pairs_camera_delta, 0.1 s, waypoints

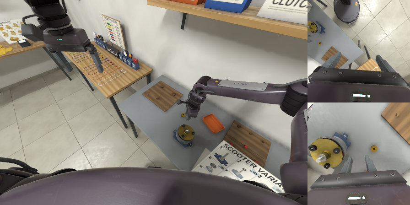R 232 92 705, 0 60 80, 4 -80 60, 39. L -258 -127 382, 0 61 79, -100 -4 3, 110. Base. Camera 757, 0 -61 -80

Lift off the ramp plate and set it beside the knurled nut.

R: position x=-19 y=+46 z=-96 rotation rx=-0.6 ry=+6.4 rz=+8.4 | L: position x=+0 y=+0 z=+1 rotation rx=+0.1 ry=+0.0 rz=+0.0
